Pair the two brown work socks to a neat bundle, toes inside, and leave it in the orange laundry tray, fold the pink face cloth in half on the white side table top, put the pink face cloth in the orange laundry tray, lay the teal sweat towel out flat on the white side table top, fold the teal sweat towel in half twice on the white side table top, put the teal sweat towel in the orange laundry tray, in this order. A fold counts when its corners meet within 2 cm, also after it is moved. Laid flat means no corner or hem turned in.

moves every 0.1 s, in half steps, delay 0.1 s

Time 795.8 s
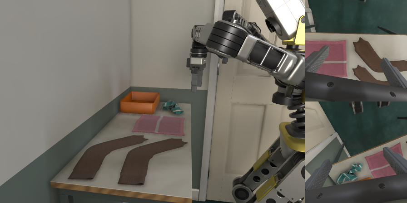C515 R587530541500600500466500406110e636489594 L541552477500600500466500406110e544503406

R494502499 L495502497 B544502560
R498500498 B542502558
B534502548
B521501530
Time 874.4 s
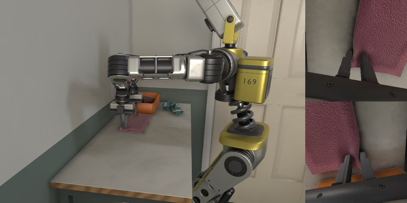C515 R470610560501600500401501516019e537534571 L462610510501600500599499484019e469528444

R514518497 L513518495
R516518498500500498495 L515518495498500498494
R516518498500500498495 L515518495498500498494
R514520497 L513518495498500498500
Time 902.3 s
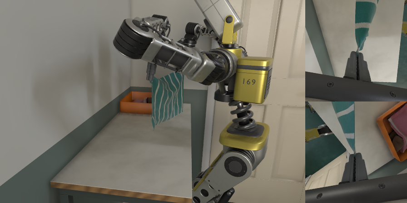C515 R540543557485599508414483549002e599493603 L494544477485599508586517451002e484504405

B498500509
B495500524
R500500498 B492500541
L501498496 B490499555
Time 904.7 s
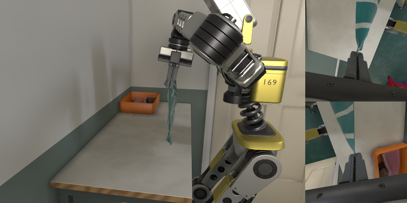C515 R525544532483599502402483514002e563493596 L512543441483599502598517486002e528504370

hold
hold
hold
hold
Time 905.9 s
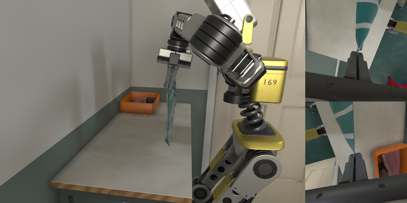C515 R523546532483599502402483514002e562494597 L510546441483599502598517486002e528504370

R431562511500502502500 L429562512502502502500
R421566512 L419566512
R419570512e461526488 L415570513501500504500
R419574514501500504500e462526486 L419576512
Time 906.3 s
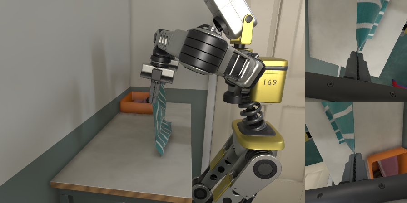C515 R509560534483599503403483515002e555500596 L495560444483599503597517485002e523510372

R423578511 L423580511501500504500e470522523
R425582511501500506500 L423582511501500506500e469522527
R423582511500500508500 L423580511502500508500
R421580512501498512500 L423580511503500512500
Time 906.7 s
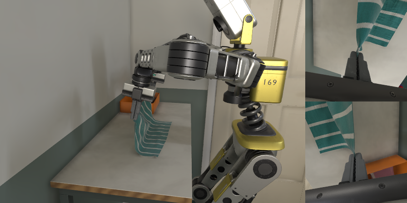C515 R494575537481598504403481515002e546506592 L480575446481598503597519485002e516515377

R419578512502498516500 L419578512503500516500
R418574510502500520500 L417576512504498520500
R417572512503500524500 L417572512503498524500
R421566512504500526500 L421566512504500526500
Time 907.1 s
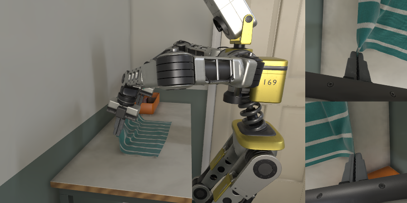C515 R477592539471596505405471514002e538516588 L464592449472596504595528486002e510522383

R426560510504500526500 L425558513504500526500
R438548508501500522500e479532478 L439550510505500523500e485526524
R452540505502500518500 L453542508504500520500
R470530503501500512500 L470530505503500514500
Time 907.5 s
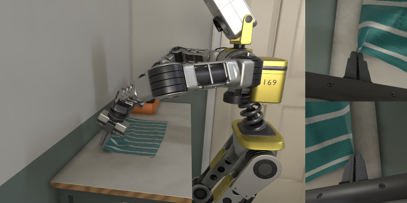C515 R461606542455589507412454513002e533524583 L447606451455589507588546487002e506529389

R486524501500500508507 L484522502501500506510
R494510501 L494510501500500502507
R500504500500500500512 L498500500500500502514
R498500500 L500498500500500500500
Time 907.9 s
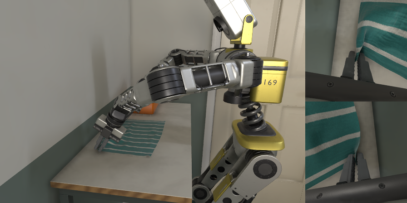C515 R458609542450586507415450513008e532528582 L444609452451587508586550487008e505532391

R502500502499500496507 L500496500499500496508
R502486502498502492500 L495484505498500492500
R500472502497502488500 L490472510497500488490
R496462499500500490500 L489468513497500486500
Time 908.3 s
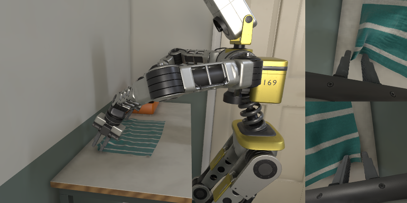C515 R458606542453588507413453514026e532527582 L444607453453588507587547487023e505531392

R498466498500500490500 L490478512497500486488
R500482500 L494498510499500488500
L500516502500500492495
L508528498499500496500
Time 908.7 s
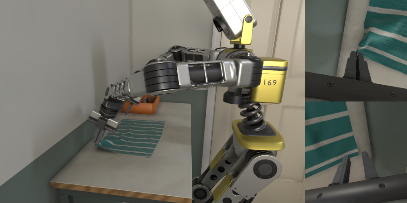C515 R458601542458591507410458514026e532523581 L442604455462592506591538486002e502528396

R500498500 L512528497
L512526499
L508520498
L500512498
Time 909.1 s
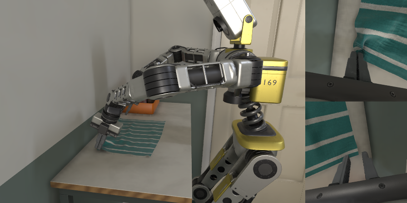C515 R458601542458591507410458514026e532523581 L444609455462593506591538486002e502531396

L490510500
L482508502
L484504502500500498510
R502498500500500498500 L496484499499500496506
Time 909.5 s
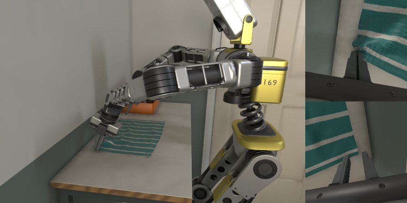C515 R458601542458591507411458514026e532523581 L442609455462592506591538486002e502531397

R508492498499500496500 L509456496499500496500
R522476497498500490500 L527428494498500492507
R538460494496500482503e503488505 L545418490498500484514e513450475
R554440492496500472500e512462510 L561416487497500476500
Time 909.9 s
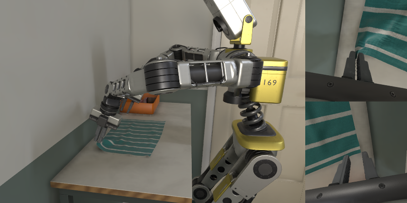C515 R461597542463593506408462514026e532521582 L445599454467594505593533486018e503527395

R568428491495500466500e514448507 L572420482495500470506
R574422490494500464500e516454509 L578424481495500466500
R571426488496498464500 L576428481495500466505
R559438491497498470500 L564436486496500472500
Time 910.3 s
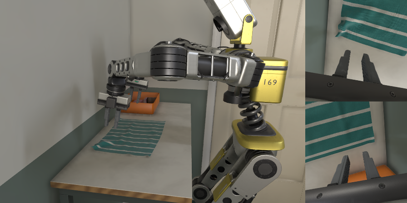C515 R475582540486599502402485515029e536513584 L460582450487599502598513485031e506518390

R546452494497500476500 L551452489497500478500
R526472496 L529472493
R508490498499500494500
L500500500500500498500
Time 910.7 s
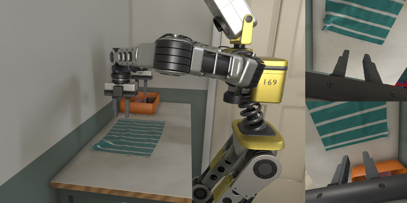C515 R483574538499600500401499515029e537509585 L469574448499600500599501485030e508514387

R500502500
hold
L498504502500500502494
L487518515501500506500
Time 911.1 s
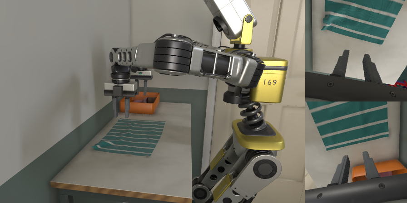C515 R483574538500600500401500515029e537509585 L469574448500600500599500485030e508514388

L472534531501500512490
L456550549502500518500
L448560561503500524493
L443568566504500526500
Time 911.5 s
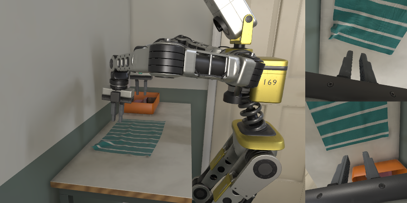C515 R483574538500600500401500515029e537509585 L462582456490600501598510485007e505516392

L441570564504500528492
L445572557503500524500
L453574545504500520500
L463570527503500514500
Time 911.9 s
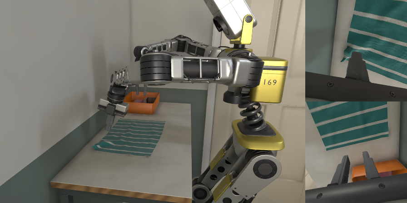C515 R483574538500600500401500515029e537509585 L451597469473596504595527485000e499523404

L474564510502500510500
L484546500
L490528494
L491512486
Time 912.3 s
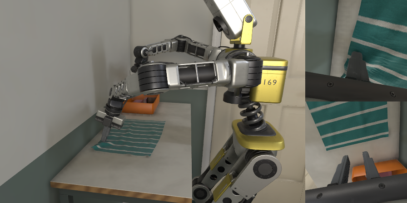C515 R483574538500600500401500515029e537509585 L446609471468595505594532486000e498531410

L491504477
L487500470
L486500466e503492485
L485500462
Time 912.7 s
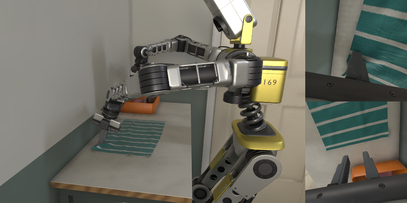C515 R483574538500600500401500515029e537509585 L443610466468595505593533486000e498532408

L485500460
L483500461
L482500463
L485498471
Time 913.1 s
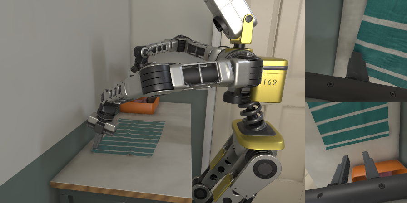C515 R483574538500600500401500515029e537509585 L440610458468595505593533486000e500531403

L490496475500500500510
L502476483500500500509
L513452487500500498515
L532430489498500492500
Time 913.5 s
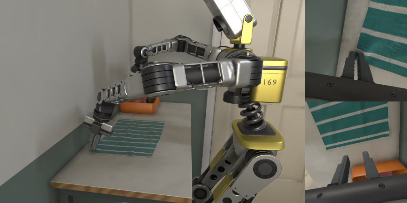C515 R483574538500600500401500515029e537509585 L439608453468595505593532486008e501530400

L551420489497500484511
L566418491497500478500
L574420494496500474509
L576424493496500472500
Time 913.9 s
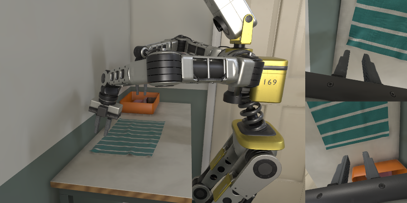C515 R483574538500600500401500515029e537509585 L450590451479598503597521485037e504522393

L575426496496500472506
L565438496497500476500
L551452497496500480500
L528474498497500488500e502482502
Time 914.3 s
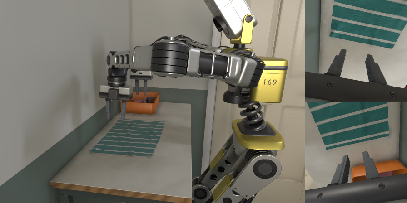C515 R483574538500600500401500515029e537509585 L465576449496600501599504485042e507515390

L511490502
hold
hold
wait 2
R500526500500500500504 L500526500
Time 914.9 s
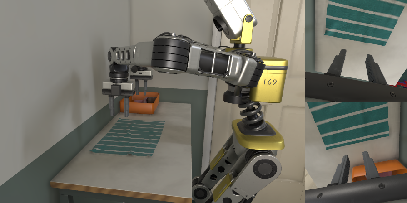C515 R483574538500600500401500515029e537509585 L467573449500600500599500485042e507513390

R502554502500500500509 L500556500
R502582502 L500584500500498498500
R502596502500498500503 L500598502
R504604501 L502606502500498500500
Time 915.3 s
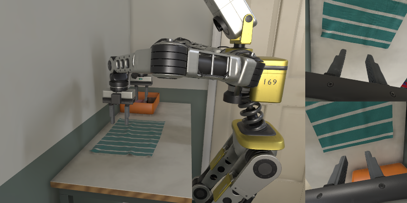C515 R483584539500600500401500515038e536513585 L467583449500600500599500485042e506517390

R504602499500498500500e488544492 L502604502500498502500
R502588500e487536489 L500588502e490534510
R500568500 L500570500e493524514
R500544500 L500544500
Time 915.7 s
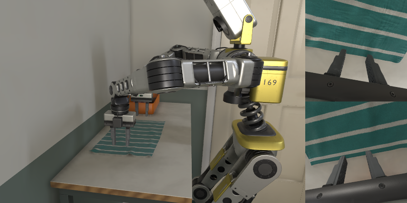C515 R484603539500600500401500513041e533523583 L467603450500600500599500487042e504527392

R500526502 L500526500
R500510500
hold
L500506500
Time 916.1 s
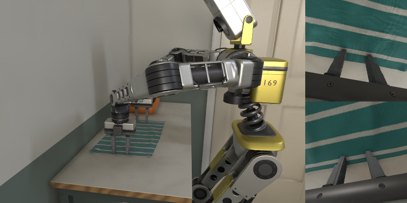C515 R484611539500600500401500513041e532526583 L467611450500600500599500487042e503529394

R500506500500500500493 L500506500500500498490
L500506500500500500490
hold
hold
